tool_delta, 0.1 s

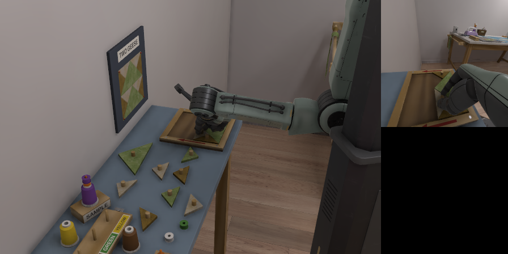R 37 716 1171, -32 88 35, 73 -1 69, 2, tips 19 41 149, 21 71 151, 8 53 84, -13 50 75. Base. Camera 1603, 0 52 86, 100 1 0

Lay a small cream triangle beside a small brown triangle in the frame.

R500500500500500500502t500498500i499503500m500500500r500500500 B500500500
